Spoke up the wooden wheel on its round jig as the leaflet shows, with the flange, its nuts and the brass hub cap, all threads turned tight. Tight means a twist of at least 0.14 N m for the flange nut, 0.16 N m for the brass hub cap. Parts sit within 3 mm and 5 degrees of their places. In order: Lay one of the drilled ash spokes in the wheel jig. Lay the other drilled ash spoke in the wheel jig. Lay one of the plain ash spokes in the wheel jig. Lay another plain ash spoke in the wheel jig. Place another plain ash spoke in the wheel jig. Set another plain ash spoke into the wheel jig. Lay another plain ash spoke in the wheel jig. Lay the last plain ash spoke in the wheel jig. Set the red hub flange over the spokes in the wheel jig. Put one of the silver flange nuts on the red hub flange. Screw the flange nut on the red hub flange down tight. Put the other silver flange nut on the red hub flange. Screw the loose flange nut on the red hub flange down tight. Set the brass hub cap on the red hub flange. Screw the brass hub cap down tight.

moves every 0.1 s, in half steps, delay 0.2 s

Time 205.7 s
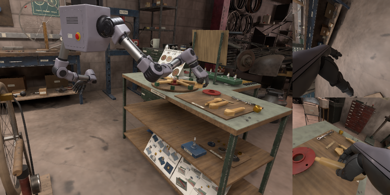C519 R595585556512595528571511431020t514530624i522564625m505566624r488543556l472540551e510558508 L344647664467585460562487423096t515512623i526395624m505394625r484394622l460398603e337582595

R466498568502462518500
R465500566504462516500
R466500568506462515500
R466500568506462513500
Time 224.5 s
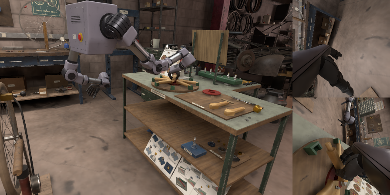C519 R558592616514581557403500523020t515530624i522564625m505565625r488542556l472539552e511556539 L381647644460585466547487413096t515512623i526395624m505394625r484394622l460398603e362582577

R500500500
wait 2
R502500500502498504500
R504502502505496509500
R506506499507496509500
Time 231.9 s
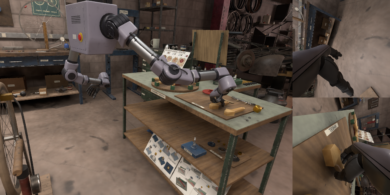C519 R617607520552580531449500586035t515522624i523571625m505572626r489540566l473537559e529552471 L381647644460585466547487413096t515512623i526395624m505394625r484394622l460398603e362582577

hold
Rt500504500i500495500m500495500
Rt500504500i500495500m500496500
Rt500504500i500495500m500496500
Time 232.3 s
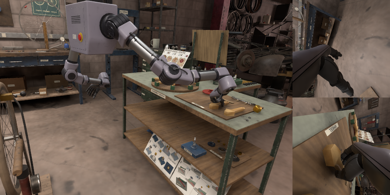C519 R617607520552580531449500586026t515526624i522567625m505567625r489540566l473537559e529552471 L381647644460585466547487413096t515512623i526395624m505394625r484394622l460398603e362582577

Rt500505499i500497499m500498499
Rt501518494i499492497m500493497r500500498l500500498
Rt503530488i499486494m500488494r500500497
Rt504532486i499484494m500485493l500500497
Rt504531487i499482494m500484493r500500497
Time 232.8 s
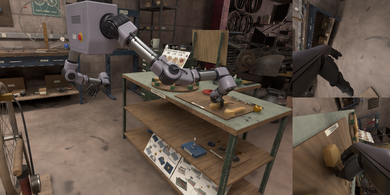C519 R617607520552580531449500586022t515528624i522565625m505564625r489540566l473537559e529552471 L381647644460585466547487413096t515512623i526395624m505394625r484394622l460398603e362582577

Rr500500497l500500498
Rl500500498
Rr500500497l500500498
hold
R500496500r500501497l500501498
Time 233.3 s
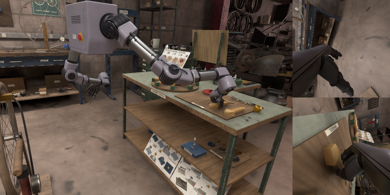C519 R617607520552580531449500586020t515530624i522564625m505564625r489540560l473537555e529552471 L381647644460585466547487413096t515512623i526395624m505394625r484394622l460398603e362582577

R500482500
R502464500
R502440500r500501499l500501498
R500420500
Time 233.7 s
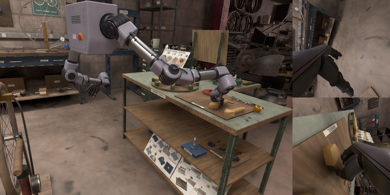C519 R617604520552579531449500586020t515530624i522564625m505564625r488541557l473538553e529552470 L381647644460585466547487413096t515512623i526395624m505394625r484394622l460398603e362582577

R500412500
R500416500r500501499l500501499
R500434500500500502500
R500454500
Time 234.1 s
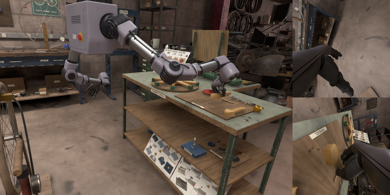C519 R617588520552580530449501586020t515530624i522564625m505564625r488542557l472539551e529548464 L381647644460585466547487413096t515512623i526395624m505394625r484394622l460398603e362582577

R500476500
hold
hold
hold
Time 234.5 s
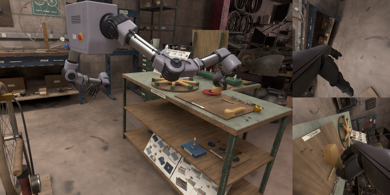C519 R617580520552580530449500586020t515530624i522564625m505564625r488543556l472540551e530544461 L381647644460585466547487413096t515512623i526395624m505394625r484394622l460398603e362582577

B500500502
B500500510
B500500521
B500500532
B500500543
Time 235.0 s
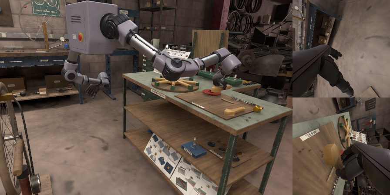C519 R617580523551580531448500585020t515530624i522564625m505564625r488543556l472540551e531544462 L379647643461585465549487414096t515512623i526395624m505394625r484394622l460398603e361582576

B500501553
B500501562
B500500569
B500500574
